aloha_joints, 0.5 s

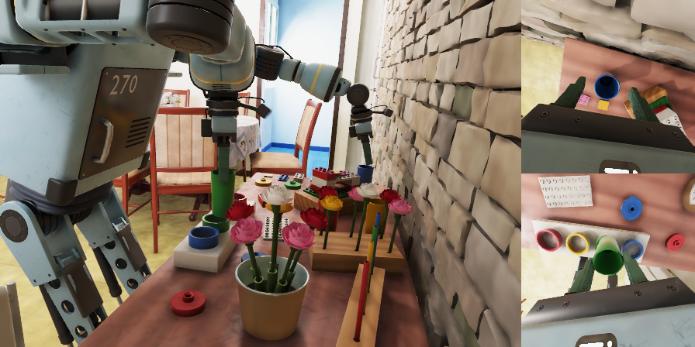R joints 111 17 -105 123 -97 77 -95, 313 -29 172, 1 -1 -100, 36 -93 1, 51. L joints 102 45 -103 49 96 -58 4, 645 479 125, 25 1 -97, 0 -100 -1, 78. Torso joints 469. Base. Camera 549 -764 381, -20 94 -26, 98 22 4
[1.773, 0.778, -1.806, 0.855, 1.684, -1.020, 0.076, 0.71, 1.929, 0.300, -1.833, 2.152, -1.690, 1.352, -1.650, 0.46, 0.469, 0.000, 0.000, 0.000]

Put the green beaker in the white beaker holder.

[1.769, 0.776, -1.805, 0.851, 1.684, -1.018, 0.075, 0.71, 1.924, 0.286, -1.831, 2.188, -1.696, 1.358, -1.600, 0.42, 0.468, 0.000, 0.000, 0.000]
